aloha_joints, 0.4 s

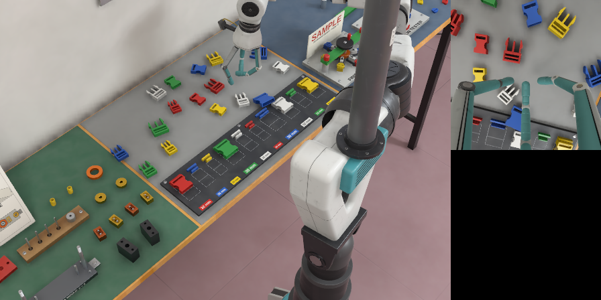R joints 81 70 -86 94 -97 78 -44, 534 -373 50, 11 2 -99, -35 -93 -6, 42, tips 0 -34 199, 28 16 200, 14 -8 183. Torso joints 348. Camera -310 765 1362, 41 -51 -76, -79 -61 -1
[1.415, 1.214, -1.498, 1.647, -1.686, 1.357, -0.768, 0.24, 0.000, -0.034, 0.199, 0.028, 0.016, 0.200, 0.014, -0.008, 0.183, 0.348]

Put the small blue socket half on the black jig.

[1.441, 0.945, -1.490, 1.206, -1.640, 1.358, -1.148, 0.24, 0.000, -0.034, 0.199, 0.029, 0.017, 0.199, 0.013, -0.008, 0.183, 0.349]
